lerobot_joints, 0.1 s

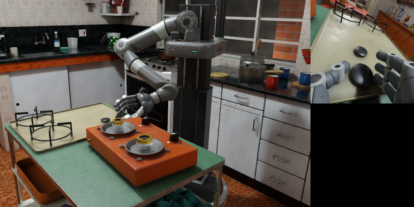R joints 70 109 36 128 37 -140 70, 478 -167 34, 67 -65 -36, -56 -76 33, 57, tips 0 -40 176, 30 40 178, 0 40 178, -30 40 178. Torso joints 942. Base. Camera 1651 639 545, -84 -44 -31, -47 88 1
{"j1.pos": 69.7, "j2.pos": 109.3, "j3.pos": 36.4, "j4.pos": 127.6, "j5.pos": 36.7, "j6.pos": -140.4, "j7.pos": 69.5, "grip.pos": 38, "thumb_x.pos": 0.0, "thumb_y.pos": -40.4, "thumb_z.pos": 175.7, "index_x.pos": 30.3, "index_y.pos": 39.8, "index_z.pos": 178.1, "middle_x.pos": 0.0, "middle_y.pos": 40.0, "middle_z.pos": 178.1, "ring_x.pos": -30.3, "ring_y.pos": 39.7, "ring_z.pos": 178.0, "t1.pos": 942.1, "forward.pos": 0.0, "left.pos": 0.0, "turn_left.pos": 0.0}

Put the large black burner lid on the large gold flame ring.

{"j1.pos": 69.7, "j2.pos": 109.2, "j3.pos": 36.5, "j4.pos": 127.6, "j5.pos": 37.3, "j6.pos": -140.2, "j7.pos": 69.0, "grip.pos": 32, "thumb_x.pos": 0.0, "thumb_y.pos": -33.4, "thumb_z.pos": 175.7, "index_x.pos": 30.3, "index_y.pos": 31.8, "index_z.pos": 178.1, "middle_x.pos": 0.0, "middle_y.pos": 32.0, "middle_z.pos": 178.1, "ring_x.pos": -30.3, "ring_y.pos": 31.7, "ring_z.pos": 178.0, "t1.pos": 941.7, "forward.pos": 0.0, "left.pos": 0.0, "turn_left.pos": 0.0}
